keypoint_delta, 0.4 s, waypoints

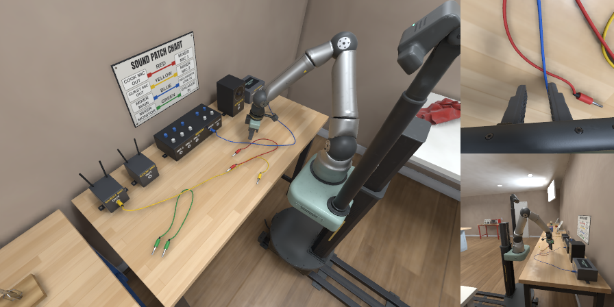R 111 825 872, -14 99 2, -15 0 -99, 28. Base. Camera 878, 1 74 67, 100 -1 0

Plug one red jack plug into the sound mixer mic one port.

R523484489410468516411469506 B500500500
